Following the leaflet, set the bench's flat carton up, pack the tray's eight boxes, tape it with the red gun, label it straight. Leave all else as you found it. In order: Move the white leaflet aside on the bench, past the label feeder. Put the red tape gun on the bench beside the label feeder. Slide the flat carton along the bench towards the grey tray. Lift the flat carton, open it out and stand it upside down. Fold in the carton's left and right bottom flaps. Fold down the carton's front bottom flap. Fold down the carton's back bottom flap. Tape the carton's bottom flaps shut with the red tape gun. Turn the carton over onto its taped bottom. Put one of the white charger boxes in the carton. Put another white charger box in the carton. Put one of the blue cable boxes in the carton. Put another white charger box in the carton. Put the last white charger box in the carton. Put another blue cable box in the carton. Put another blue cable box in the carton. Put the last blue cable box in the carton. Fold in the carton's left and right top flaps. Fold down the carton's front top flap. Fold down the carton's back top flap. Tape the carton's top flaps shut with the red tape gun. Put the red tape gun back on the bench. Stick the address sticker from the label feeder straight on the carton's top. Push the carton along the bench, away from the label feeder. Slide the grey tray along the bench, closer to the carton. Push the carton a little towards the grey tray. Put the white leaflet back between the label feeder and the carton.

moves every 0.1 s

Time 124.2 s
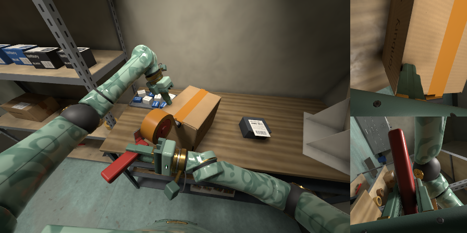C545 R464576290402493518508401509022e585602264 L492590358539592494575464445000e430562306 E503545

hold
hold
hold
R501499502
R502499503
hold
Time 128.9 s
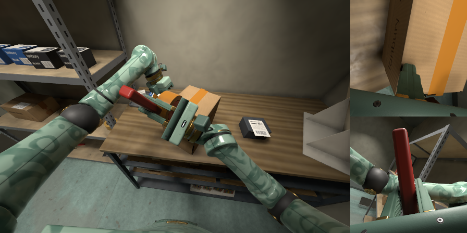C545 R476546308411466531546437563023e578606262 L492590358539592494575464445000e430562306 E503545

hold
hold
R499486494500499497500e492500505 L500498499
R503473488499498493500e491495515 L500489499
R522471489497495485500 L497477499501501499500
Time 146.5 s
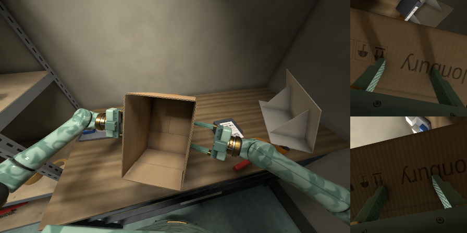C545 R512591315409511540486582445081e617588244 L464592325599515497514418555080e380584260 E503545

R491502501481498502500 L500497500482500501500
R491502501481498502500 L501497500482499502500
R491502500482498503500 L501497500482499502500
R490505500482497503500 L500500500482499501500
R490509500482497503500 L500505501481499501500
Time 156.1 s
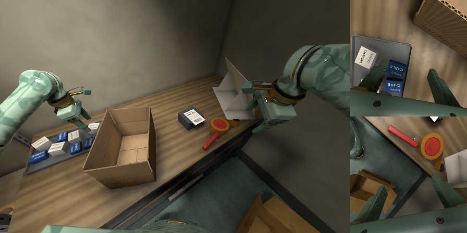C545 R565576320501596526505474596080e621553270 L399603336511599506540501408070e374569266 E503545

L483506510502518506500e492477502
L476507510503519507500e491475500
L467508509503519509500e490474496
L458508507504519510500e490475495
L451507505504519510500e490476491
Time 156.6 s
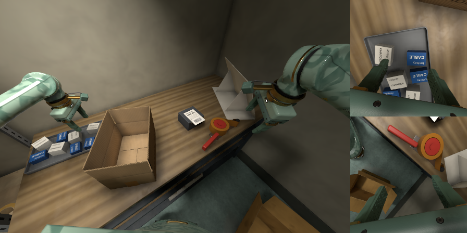C545 R565576320501596526505474596080e621553270 L384608341499600508506508400070e370556266 E503545

L444507501503518511500e490477488
L439506496503517512500e490478487
L437506492503517513500e490482484
L437504488502516513500e491485483
L439504485501514512500e493488484
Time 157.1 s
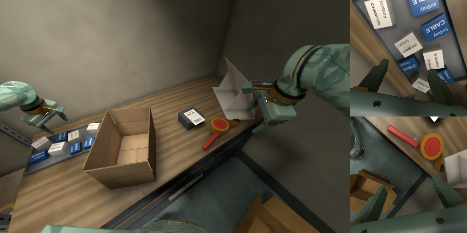C545 R565576320501596526505474596080e621553270 L353611339482597515472509404070e365546259 E503545

L444503483500513511500e494490483
L451503482499511510500e495494485
L459503482499509509500e495496487
L469502486499507507500e497496488
L478501489499505505500e498497492
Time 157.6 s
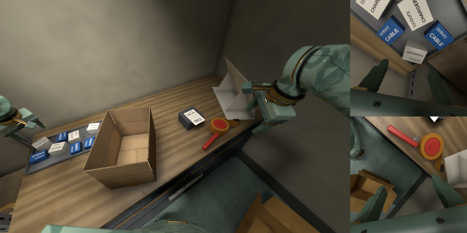C545 R565577320501596526505474596080e621554270 L329613331470594518453502412070e363543253 E503545

L487500493500503503500
L495499497500501502500
hold
hold
hold
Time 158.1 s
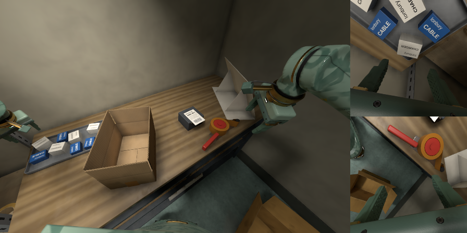C545 R565577320501596526505474596080e621554270 L325613329467593518451500413070e362543251 E503545

L497513501500500500507
L493526503
L490535505
L489537506500499500500
L490533505
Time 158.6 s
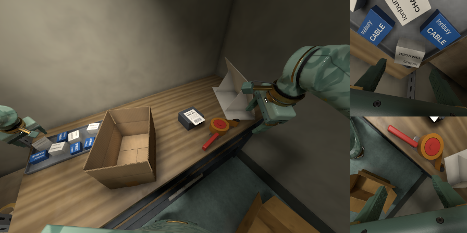C545 R565577320501596526505474596080e621554270 L322627331467593518451500413077e365548259 E503545

L491527504
L493519503
L495513502
L497506501
L499502500
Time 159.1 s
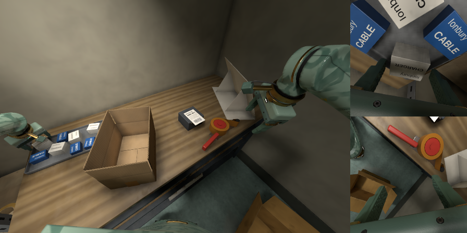C545 R565577320501596526505474596080e621554270 L318636333467593518452500412077e369554266 E503545

hold
hold
L500499500501500500460
L500499500501500500460
L500500499500500500460
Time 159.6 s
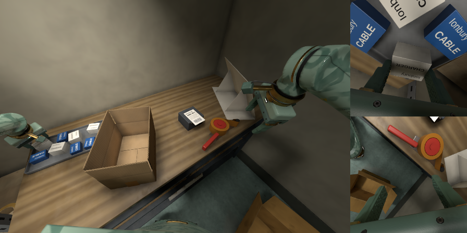C545 R565577320501596526505474596080e621554270 L318636333467593518452500412059e369554266 E503545

L500500499500500500490
L500498500500500500490
L500488500500500500490
L502476499e492484492
L510460494
L520450489
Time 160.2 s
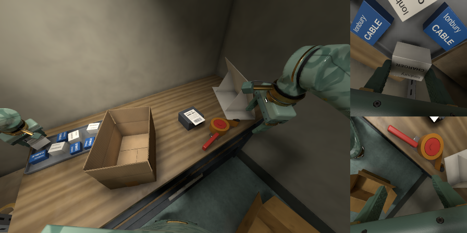C545 R565576320501597526505474596080e621553269 L320627332467593518452500412059e366547260 E503545

L534448489499503499500
L546452492499507499500
L554458497499510499500
L558462501498512498500
L561464503498513498500
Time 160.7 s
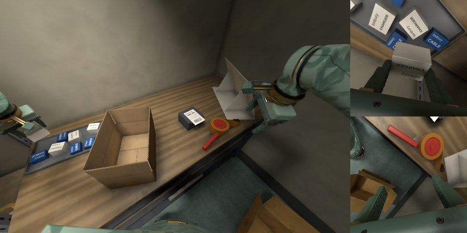C545 R565576320501597526505474596080e621553270 L344603329470593522441500420059e361541245 E503545

L562466504499514499500
L563468504499514499500
L565469504499514499500
L565470504499514499500
L566472504499515499500
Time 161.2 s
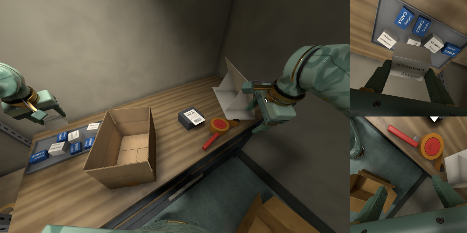C545 R565576320501596526505474596080e621553270 L373588331477593527424500435059e362539249 E503545

L567476503499515499500e507490527
L568478503500515499500e510487531
L569482504500516500500e513487535
L571487504500516500500e518489539
L572493504501516500500e522490541
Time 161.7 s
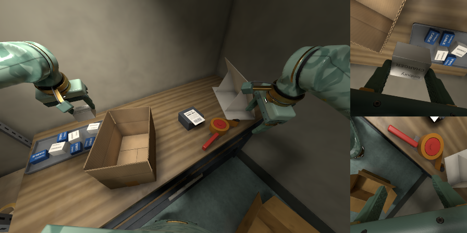C545 R565577320501596526505474596080e621554270 L412576333486594532408500460059e368533266 E503545

L570500503501516500500e525491541
L565515503501515500500e526499538
L558531503502513500500e526510535
L541549502501510500500e519520525
L523561501501506499500
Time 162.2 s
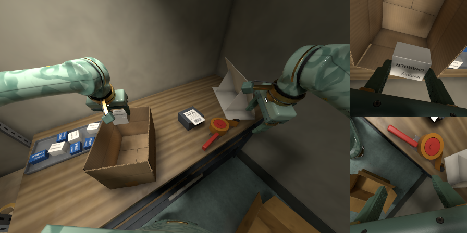C545 R565577320501596526505474596080e621553270 L443588335493593536401499483059e380535284 E503545

L510567500
L503569499
L500569499
L500566499
L500552499
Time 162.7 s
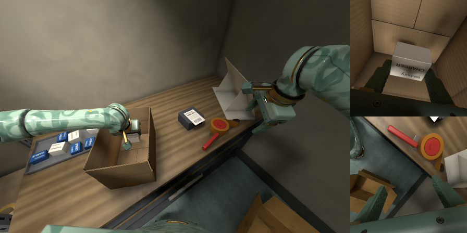C545 R565577320501596526505474596080e621554270 L445623335494593537401500485059e384554286 E503545

L500536499
L500522499
L500514499
L500507499
hold
